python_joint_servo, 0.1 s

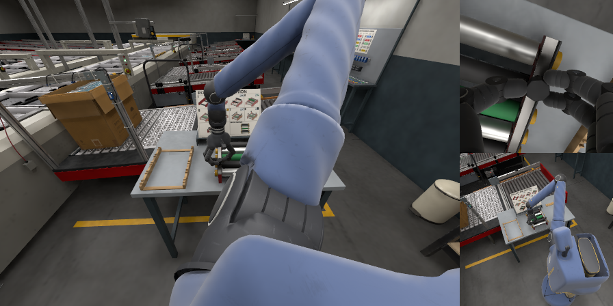R joints 23 127 -54 128 -50 11 75, 308 -711 98, -1 0 -100, 83 55 -1, 18, tips 0 -22 158, 15 18 159, -15 19 159. Torso joints 672. Base. Head -74 37. Camera 75 -93 652, 22 -77 -60, -96 -28 0
arm.servo_j([0.400, 2.208, -0.950, 2.243, -0.877, 0.197, 1.305])
arm.gripper.move(0.018)
arm.move_thumb(0.000, -0.022, 0.158)
arm.move_index(0.015, 0.018, 0.159)
arm.move_middle(-0.015, 0.019, 0.159)
torso.move(0.672)
base.move(0.000, 0.000, 0.000)
head.move(-1.288, 0.640)

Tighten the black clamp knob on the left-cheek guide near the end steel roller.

arm.servo_j([0.431, 2.193, -0.955, 2.241, -0.905, 0.196, 1.712])
arm.gripper.move(0.003)
arm.move_thumb(0.000, -0.005, 0.149)
arm.move_index(0.015, 0.005, 0.153)
arm.move_middle(-0.015, 0.005, 0.153)
head.move(-1.287, 0.640)
